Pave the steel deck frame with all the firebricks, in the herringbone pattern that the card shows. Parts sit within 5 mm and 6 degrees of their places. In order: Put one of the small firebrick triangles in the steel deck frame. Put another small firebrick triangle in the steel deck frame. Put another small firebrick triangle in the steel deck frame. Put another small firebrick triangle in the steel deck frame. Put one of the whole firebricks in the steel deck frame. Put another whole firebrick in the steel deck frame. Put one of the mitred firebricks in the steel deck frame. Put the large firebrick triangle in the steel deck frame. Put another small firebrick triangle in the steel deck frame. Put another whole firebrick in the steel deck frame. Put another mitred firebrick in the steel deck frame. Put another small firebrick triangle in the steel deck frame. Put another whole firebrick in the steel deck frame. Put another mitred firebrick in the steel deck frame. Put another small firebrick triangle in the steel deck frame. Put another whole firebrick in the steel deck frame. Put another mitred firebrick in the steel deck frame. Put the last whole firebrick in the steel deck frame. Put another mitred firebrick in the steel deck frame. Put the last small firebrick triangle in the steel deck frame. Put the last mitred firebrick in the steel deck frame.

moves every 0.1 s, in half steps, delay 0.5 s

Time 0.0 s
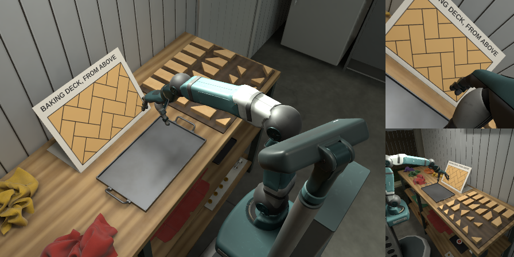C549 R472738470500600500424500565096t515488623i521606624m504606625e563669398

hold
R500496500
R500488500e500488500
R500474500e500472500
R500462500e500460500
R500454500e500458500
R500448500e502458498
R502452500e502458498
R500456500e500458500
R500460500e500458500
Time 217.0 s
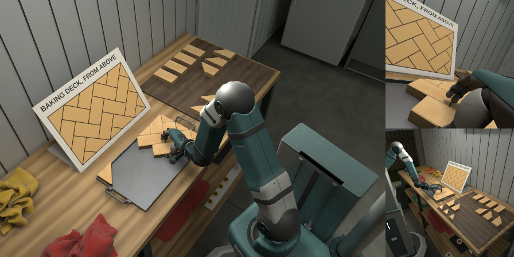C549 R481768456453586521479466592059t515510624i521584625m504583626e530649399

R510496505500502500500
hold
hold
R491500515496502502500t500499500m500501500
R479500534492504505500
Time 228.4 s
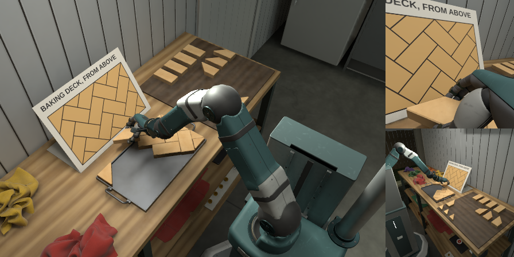C549 R445760465443582496485494599048t515514624i521577625m504577625e521652399

hold
R504494498501494492500
R506490495501488482500
R511486491505478468500
R515482487505468458500
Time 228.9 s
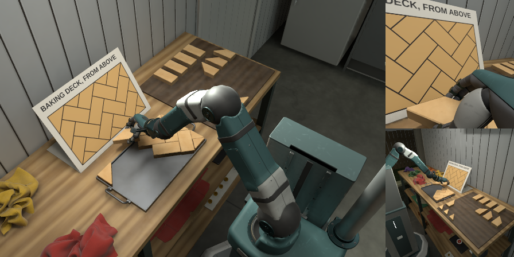C549 R445760465443582497485494599048t515514624i521577625m504577625e521652399

R517480483504460452500
R520480482502454448500
R522482482498446446500
R522482480497440446500
R522486478494434447500
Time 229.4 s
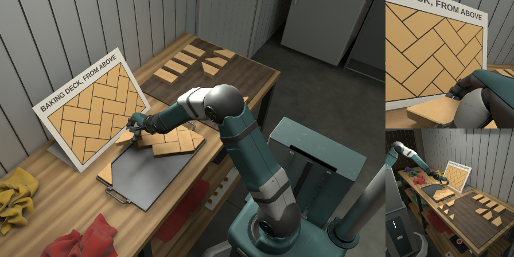C549 R448759463458591492472495596048t515514624i521577625m504577625e523650397

R524488478490432451500
R526492478488432455500
R526496476483430458500
R526498476479428460500
R526500476477426464500
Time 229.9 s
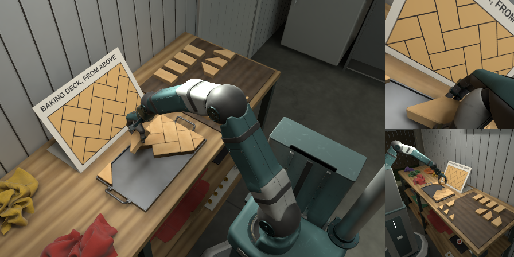C549 R456755458512598485433519572048t515514624i521577625m504577625e524648395

R528504476472426470500
R530506474468428471500
R532508475464428475500
R532510475462430479500
R534510475457430482500
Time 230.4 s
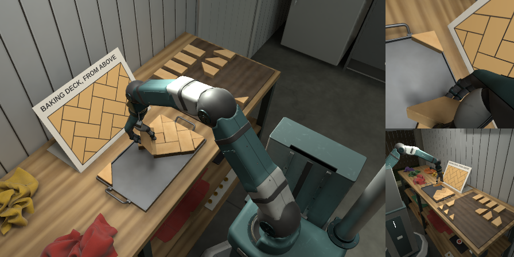C549 R464752452555583495418555514048t515514624i521577625m504577625e518654398

R534512475453432484500
R534514477449436488500
R534516479447438492500
R534518479444444493500
R532516481446452496500
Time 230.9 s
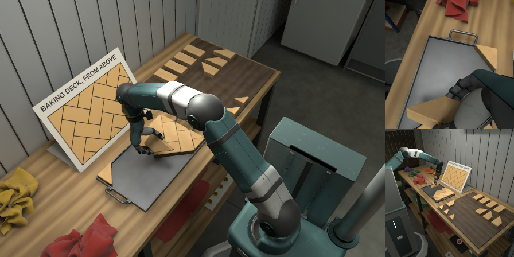C549 R473754446569571515446564446048t515514624i521577625m504577625e512662402

R530516482448458500500
R525514486452466502500
R519512490464476501500
R513508493476486500500
R506504495488492499500t502520497m500494499
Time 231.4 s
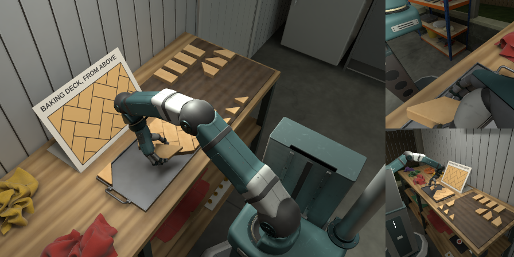C549 R482758440564575519494529404048t515514624i520577625m504577625e507671405

R502500498496498500500
hold
hold
R502512500
R506526500
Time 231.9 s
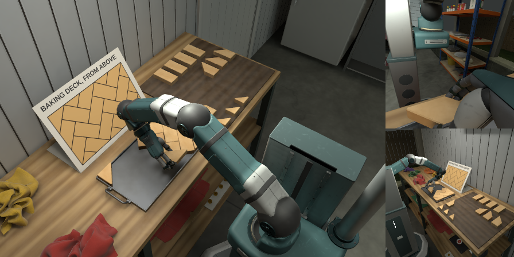C549 R487761437559580507518495402048t515514624i520577625m504577625e506678408

R506532502
R504530502500500500500
R500528500
R500528500
R500522500
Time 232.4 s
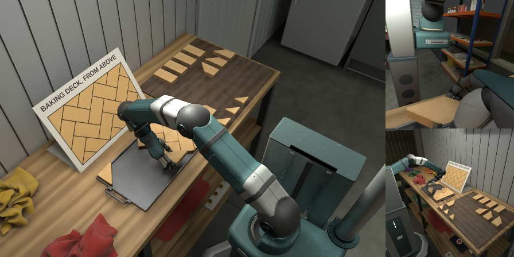C549 R488763437559580506518495402048t515514624i520577625m504577625e505679409

R500514500
R500506500
hold
hold
Rt501510499i500493499m500497500
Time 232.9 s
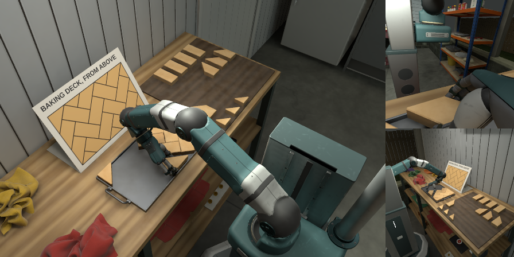C549 R488771437559580506518494402048t515514624i520577625m504577625e504684410

Rt500499500i500499500m500499500
Rt500498500i500502500m500502500
R500502498t500496500i500504500m500505500
Rt500496500i500506500m500507500
Ri500507500m500507500
Rt501499500i501507500m500505500
Rt501501500i501508500m500502500
R502492498i501508500m500500499
R502476498t500501500i501508500m500499500
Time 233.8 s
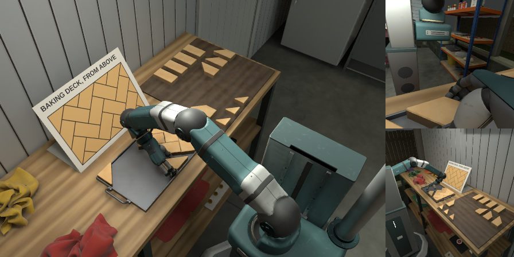C549 R488772437559581506518494402053t515511624i521579625m504579625e504685411

R497466492500498500500i500501500
R487468483500494500500i500497500
R471476465498486502500
R456486444496478502500
R457500442498480502500i500499500
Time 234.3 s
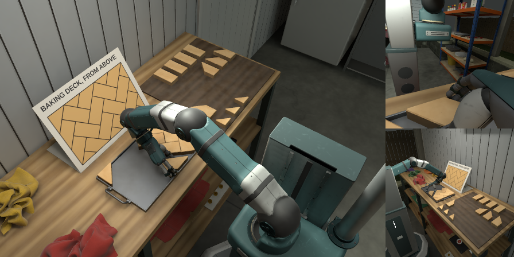C549 R488771437559580506518494402061t515509624i521586625m504585625e504685411

R473518464498486502500
R491530487
R504532500
R512522505500502500500
R517510511500504500500
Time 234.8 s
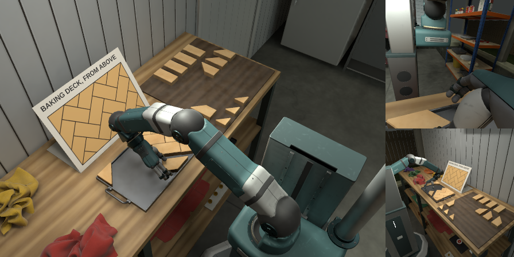C549 R481765428557581512529493405060t515510624i521585625m504584625e501679404

R517502517500506500500
R516502521500508500500
R514502521500506500500
R514500519500506500500t502500500
R513500517500506500500
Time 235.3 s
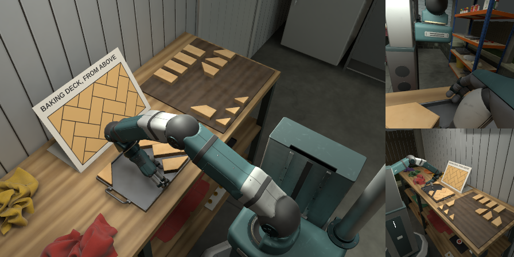C549 R480771426556582513532492406059t515510624i521584625m504583625e498682402

R511500513t503501500
R507500509500504500500
hold
R502492500t504502500
R500478498500500500500
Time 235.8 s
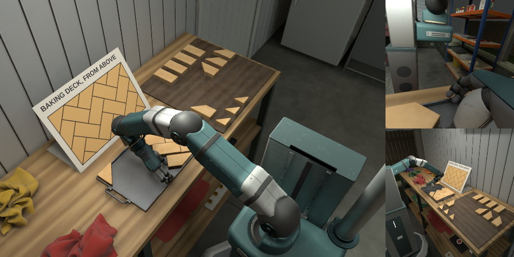C549 R484772431557582509527492404060t513509624i521584625m504584625e501683406

R492466497500498500500t504502500
R480460494500496500500
R469464489500494500500t501500500
R463474485500492500500t498499500
R469484487500494500500
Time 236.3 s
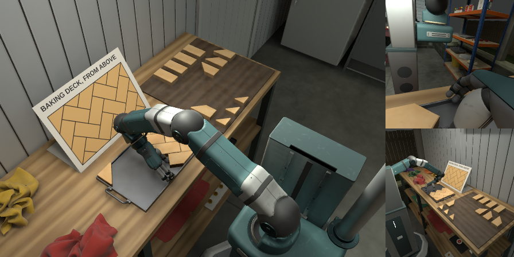C549 R485771432557582509526492404060t514509624i521584625m504584625e502683407

hold
hold
R502500502500500500500
R500500500
R502500494500498502500t500511500i500489500m500489500
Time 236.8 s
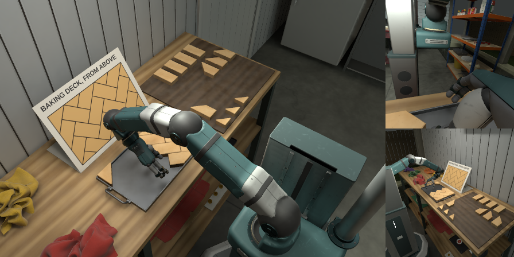C549 R478762430556582512531493405059t516510624i521584625m504584625e500680403

R509496487500496506500t500505500i500497500m500498500
R520490474499490514500t500504500i500497500m500497500
R529488460498486520500t500503500i500495500m500495500
R534486455498482524500i500495500m500495500
R534484453498480524500t500504500i500495500m500495500
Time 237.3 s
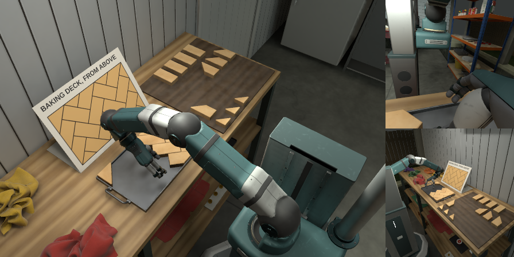C549 R477762430556582512532493405059t515510624i521584625m504584625e499681403

R531486460498482522500t500503500
R524490472499488516500t500510499i499493499m500496499
R515494483499494508500t500502500i500498500m500499500
Rt500499500i500501500m500501500
hold
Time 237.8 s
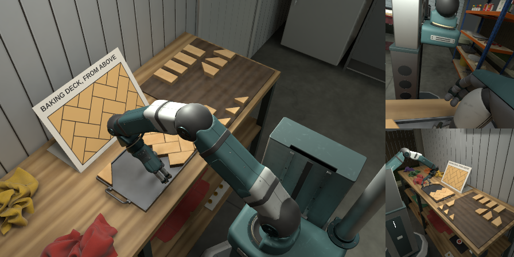C549 R482759421540590518544498410041t515518624i521574625m504575626e505665396

R500500502500500500500m500501500
hold
B498500500
B493500501
B485500502
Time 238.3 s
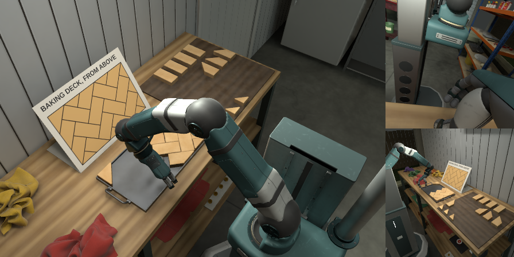C549 R486758415530593520551503414035t515522624i521572625m504573625e511654389

B477500505
B470500508
B462499510
B456499510
B450499509
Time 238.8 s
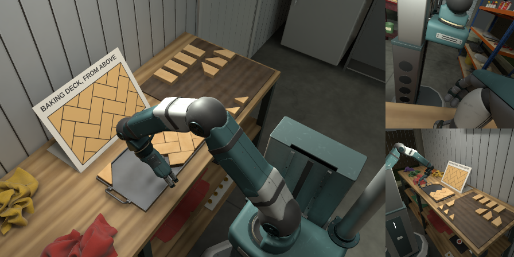C549 R487758417530593520550503414037t515521624i521573625m504573625e512654390

B444499508
B439499509
B435498509
B432498509
B430499507
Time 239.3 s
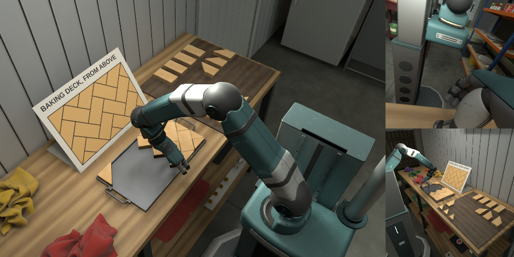C549 R499758431530593521551503414037t515521624i521573625m504573625e522654404

B428499505
B427499507
B428499507
B429499506
B431499506
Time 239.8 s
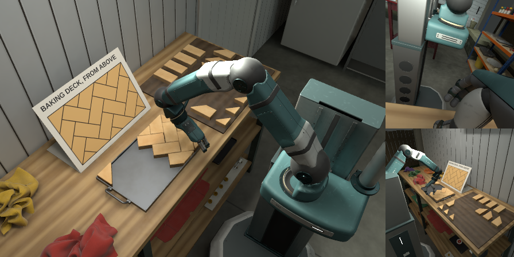C549 R517758456529593521554503416037t515521624i521573625m504573625e541654429

B434499505
B438499504
B443499504
B448499504
B453499503
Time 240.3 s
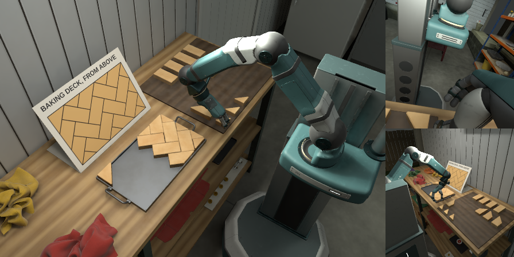C549 R538758486528593522556503417037t515521624i521573625m504573625e562654459

B460499502
B467499501
B475500500
B482500500
B490500501
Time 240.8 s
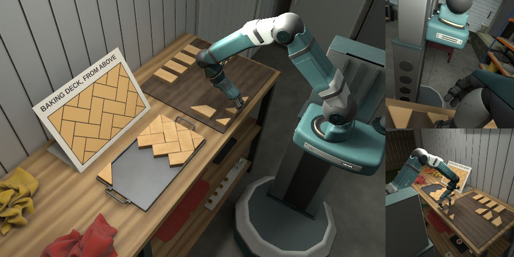C549 R554758511528593523558503419037t515521624i521573625m504573625e579654485

hold
hold
hold
hold
hold
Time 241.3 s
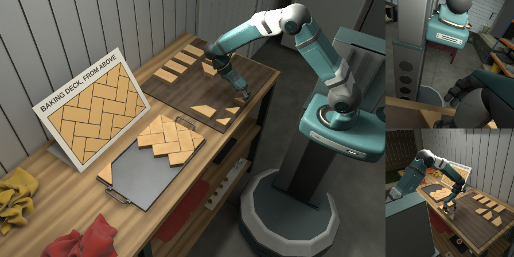C549 R561758523528593523558502419037t515521624i521573625m504573625e588654499

R510508505500504500500 B500500500
R517518509500506498500
R521528512500508498500
R519534510500508498500
R512536505
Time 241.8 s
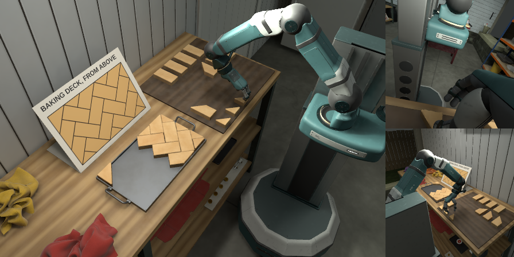C549 R561758523528593523558503419037t515521624i521573625m504573625e588654499

R504534500
R500530498
R500526500
R500516500
hold
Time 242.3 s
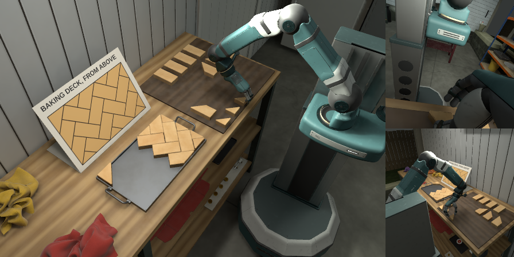C549 R566764525531593522554502416037t515521624i521573625m504573625e588656502

hold
hold
Rt500505500i500495500m500495500
hold
Rm500495500
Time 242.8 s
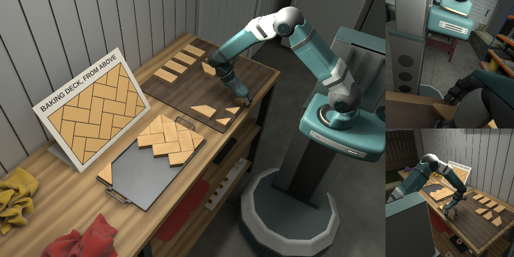C549 R566771525531593522554502416037t515521624i521573625m504573625e585660504

Rt500504500i500495500m500495500
Rt500499500m500495500
Ri500495500m500500499
Ri500495500m500501499
Ri500495500
Ri500495500
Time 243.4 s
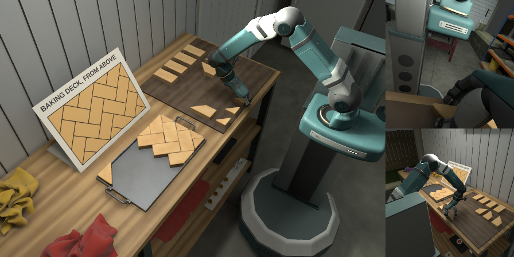C549 R566771525531593522554502416028t515525624i521568625m504568625e585660504

Ri500495500
Rt500504499i500498499
Rt500508499i500497499m500498500
R500496500t500507499i500498499
R500488500i499497499
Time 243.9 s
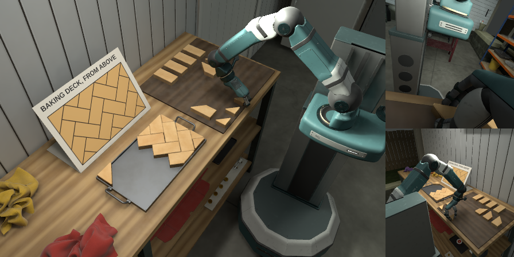C549 R566771525531593522554502416026t515524624i521561626m504568625e585660504

R500476500t501506499i499495498m500497499
R500462500t501507499i499494498
R500456498t501507498
R500456498t500506499i500497500m500498500
R500468500t500506499i500497500m500497500
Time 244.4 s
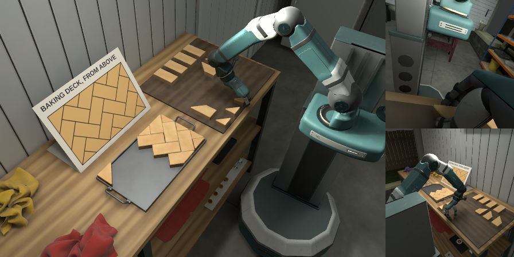C549 R566770525531593522554502416022t515526624i522559626m504568625e586660504

R500486500t499498502i501500502m500497501
Rt499499502i501499502m500497501
Rt499500502i500498501m500496501
Rt500504500m500495500
Rt500505500m500494500
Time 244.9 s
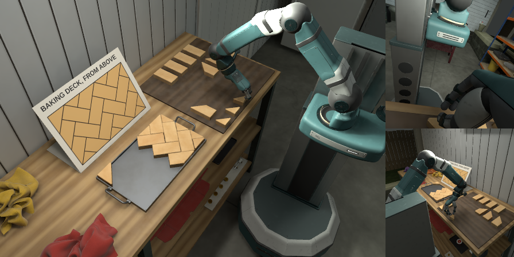C549 R566760525530593522554502416009t516535622i520553624m504564624e589654502

Rt500505500m500494500
R498500498500498502500t500490500i500516500m500509500
R494498496498492504500t500482500i501522500m500513499
R487494493493486507500t500484500i500520500
R481492490491480511500m500510500
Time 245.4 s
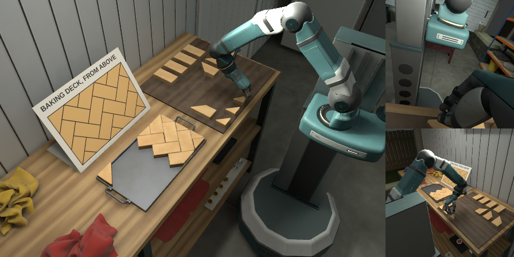C549 R566759525530593522554502416003t515536624i521551626m504558626e590654502

R481494488491478513500
R485496491493482511500
R488496495496490506500
R494496498498496502500
hold
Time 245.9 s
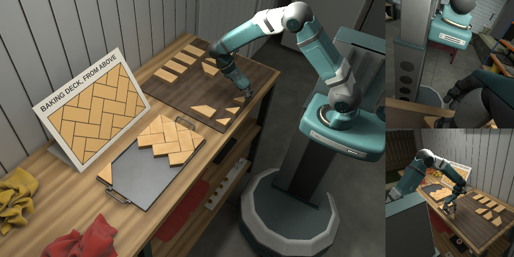C549 R563758524525595521560502420032t515523625i521571626m504568625e590653500

hold
hold
R509510509500504500500
R519518516500506500500
R522528520500508502500
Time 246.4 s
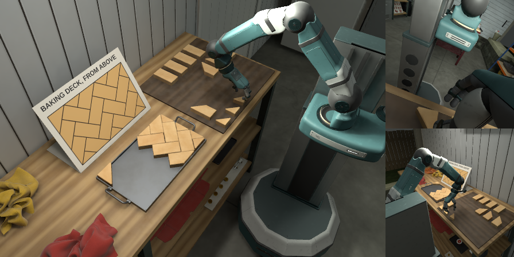C549 R560757522517597519568503427037t515521625i521573626m504573625e591652498

R520534520500508502500
R513536511
R504534502500502500500
R500532498
R500528498
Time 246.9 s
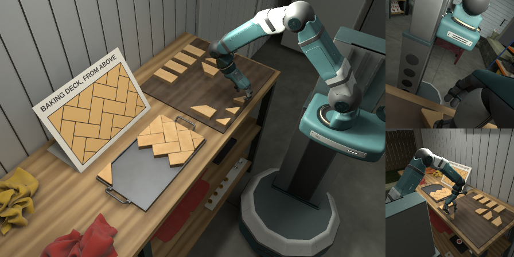C549 R563760524517597518566503425037t515521625i521573626m504573625e591652500

R500516500
hold
hold
hold
Rt500507500i500493500m500495500
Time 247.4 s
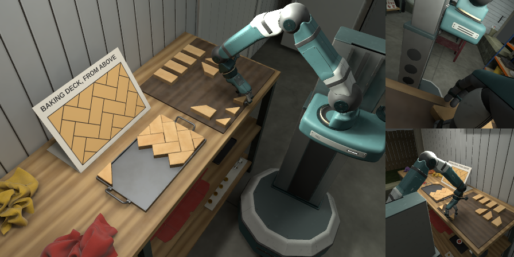C549 R565769526517597518564503423037t515521625i521573626m504573625e589656503

hold
Rt500507500i500493500m500495500
Rt500506500i500493500m500495500
Rt500500499i500493500m501500500
Ri500493499m500500499
Rt500502499i500496499m500498499
Rt500509498i500496498m500496499
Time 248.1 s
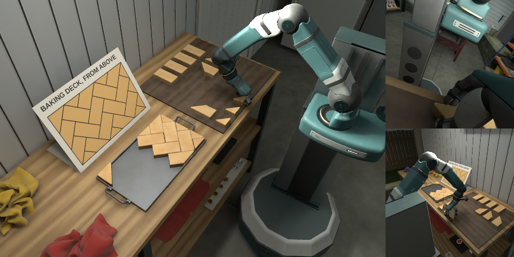C549 R565771526517597518564503423028t515526625i521568626m504569625e588657504

Rt501514497i500495498m500495499
Rt501517496i500493497
R500496500t501515497i500492498m500495499
R500488500
R500476500t501513497m500494498
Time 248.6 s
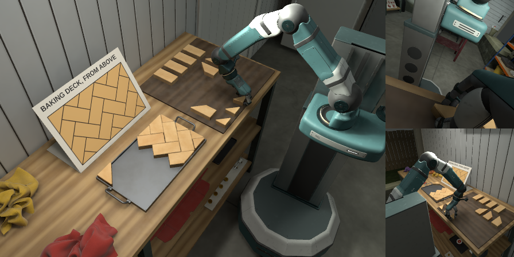C549 R565771526517597518564503423023t515526624i521560626m504568625e588657504

R500462500i499491497
R500456500
R500456500
R500468500
R500484500
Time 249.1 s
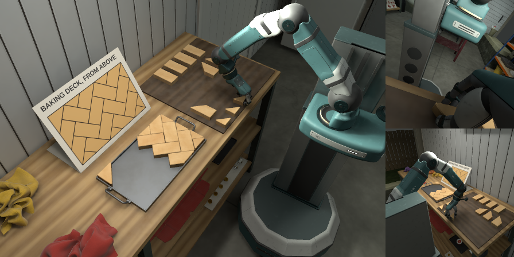C549 R565770526517597518564503423020t516529624i522560626m504568626e589656504

hold
hold
hold
R493500487508504501500
R482500474518510501500
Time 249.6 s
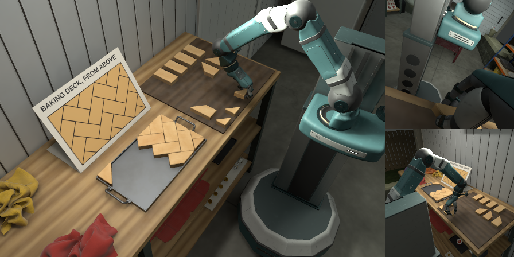C549 R565760526517597518564503423019t516529625i521560626m504567625e593651501

R469498457530518504500
R460498447537526509500
R451498436543536514500
R444500427545544520500
R438500423542552526500
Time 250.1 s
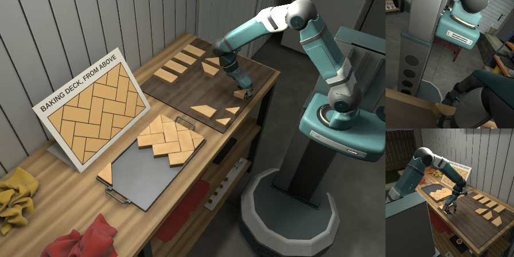C549 R564759525517596522562506422019t516529625i521560626m504567625e593651500

R434500420538560529500
R434500424529566533500
R434500426523568536500
R434498428515570539500
R436498428507570539500
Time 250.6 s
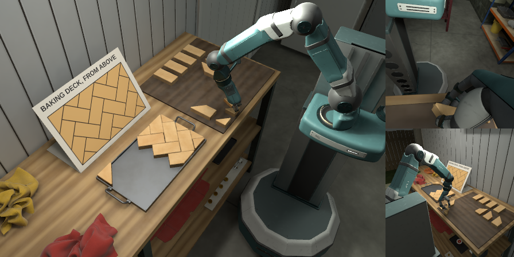C549 R551759508519584550533543416019t516529625i521560626m504567625e592646487

R436500428501572538500
R438500429493572538500
R440498431487570537500
R442498431481570537500
R442500431475568536500
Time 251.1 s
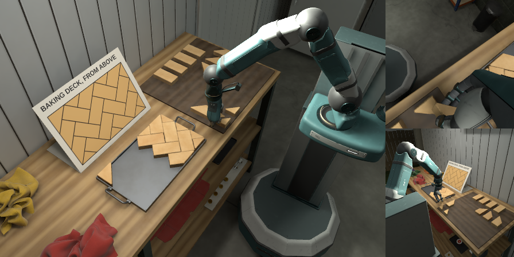C549 R533758487528579554466561428019t516529625i521560626m504567625e593644476

R445502433471566534500
R449502438467560531500
R454502444465554529500
R460504451466548525500i499492497m501493497
R464504455468540521500
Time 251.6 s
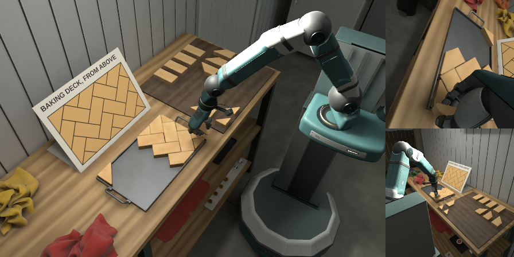C549 R516759468528593525413535465019t516529625i521560626m504567625e594643470

R473504468475530516500
R484502479481520510500
R493500489
R498500498498502502500
hold
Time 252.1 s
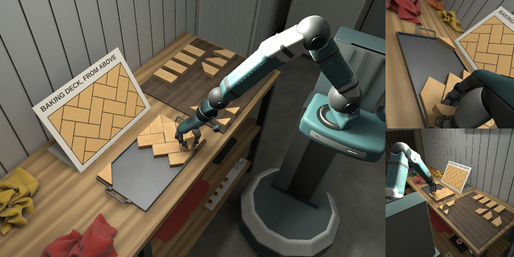C549 R503760452506599487401507508019t516529625i521560625m504567625e592645466

R500500500
B501500500
B510500500
B525500500
B539500500
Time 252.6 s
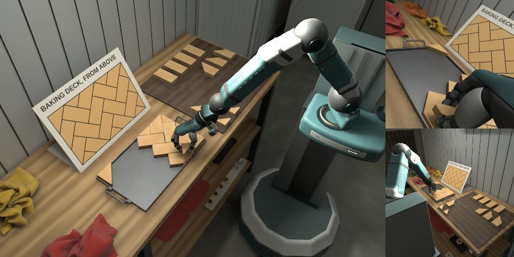C549 R499760447498597476402502520019t516529625i520560625m505566625e591646464

B543500500
B538500501
B524500501
hold
hold
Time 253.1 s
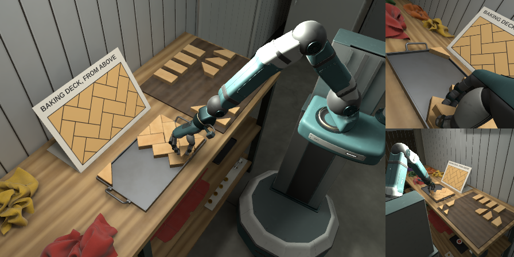C549 R496760442497597476402502520019t516529625i520560625m505566625e588646460

hold
hold
hold
hold
R500512502
